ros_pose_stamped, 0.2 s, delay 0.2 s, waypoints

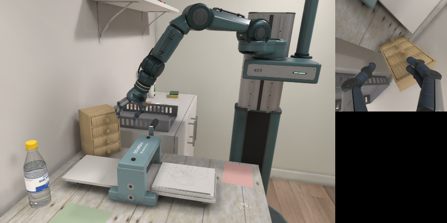R 368 -527 185, 3 -46 -89, 66 -65 37, 58, tips 0 -37 122, 10 35 123, -10 35 123. Camera 1230 -131 518, -92 -24 -32, -27 96 3
pose: {position: {x: 0.3685, y: -0.5271, z: 0.1852}, orientation: {x: 0.906, y: 0.348, z: -0.070, w: 0.229}}
gripper: {position: 0.0576}
thumb: {thumb_x: 0.0000, thumb_y: -0.0366, thumb_z: 0.1224}
index: {index_x: 0.0097, index_y: 0.0354, index_z: 0.1231}
middle: {middle_x: -0.0097, middle_y: 0.0354, middle_z: 0.1231}

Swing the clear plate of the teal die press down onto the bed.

pose: {position: {x: 0.3947, y: -0.4888, z: 0.2146}, orientation: {x: 0.901, y: 0.368, z: -0.051, w: 0.223}}
gripper: {position: 0.0581}
thumb: {thumb_x: 0.0000, thumb_y: -0.0372, thumb_z: 0.1225}
index: {index_x: 0.0097, index_y: 0.0366, index_z: 0.1231}
middle: {middle_x: -0.0097, middle_y: 0.0366, middle_z: 0.1231}
